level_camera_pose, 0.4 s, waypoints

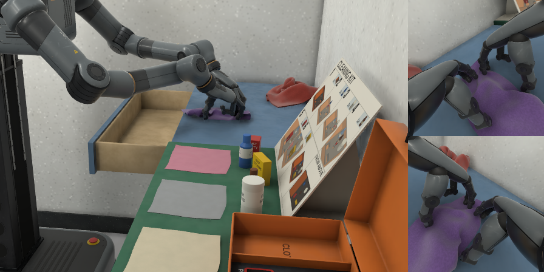R 78 520 1552, 1 96 27, 99 -5 15, 86, tips 17 -8 121, 28 91 125, 6 97 123, -13 40 66. L 87 519 1622, -4 96 -26, -95 4 30, 89, tips 17 10 121, 28 -94 124, 6 -97 123, -13 -40 66. Base. Camera 1336, 1 36 93, 100 -3 0
R520630638501596527599495515086t500500500i500500500m500500500r500500500 L522630656496596474405504530089t500500500i500500500m500500500r500500500 B500500500

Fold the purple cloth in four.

R520630638500596527599496515031t501537502i499485500m500479499r500500496 L522631656495596474405504530030t501460502i499517501m500520500r500500496
